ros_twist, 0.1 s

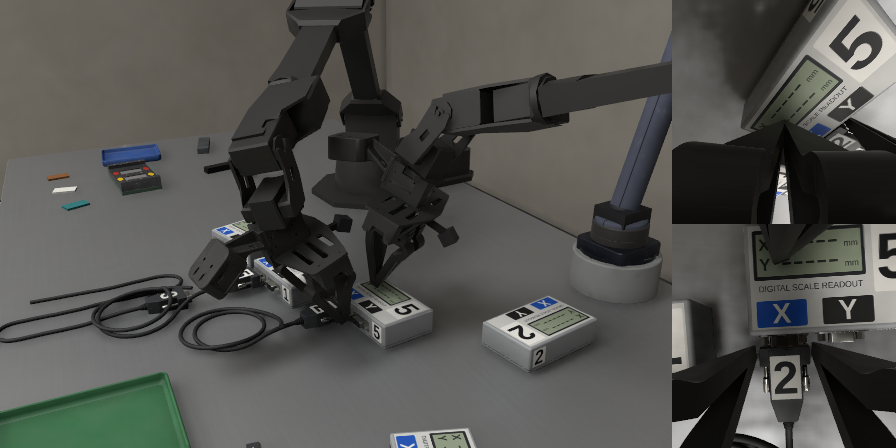R 339 -95 19, -34 -2 -94, -5 100 0, 39. L 279 -95 44, 31 -28 -91, 82 56 11, 0. Camera 620 484 376, -42 -83 -37, -89 46 -3

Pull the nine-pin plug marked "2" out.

right_twist: {linear: {x: -0.001, y: 0.001, z: -0.005}, angular: {x: 0.00, y: 0.00, z: 0.00}}
right_gripper: {position: 0.032}
left_twist: {linear: {x: 0.000, y: 0.000, z: -0.003}, angular: {x: 0.00, y: 0.00, z: 0.00}}
left_gripper: {position: 0.000}
